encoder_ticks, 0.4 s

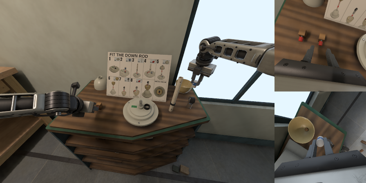R joints 101 29 -109 48 -83 82 -114, 621 -313 162, 12 -13 -98, -75 -67 0, 23. L joints 97 69 -117 126 -137 55 -109, 458 263 82, 60 -4 -80, -7 -100 0, 40. Torso joints 360. Base. Head 3 38. Camera 126 5 465, 79 4 -62, 5 -100 0
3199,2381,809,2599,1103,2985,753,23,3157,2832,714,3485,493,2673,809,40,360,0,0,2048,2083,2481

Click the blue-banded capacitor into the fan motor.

3268,2268,807,2547,1149,3069,832,13,3157,2832,714,3485,493,2672,809,40,360,0,0,2048,2082,2481
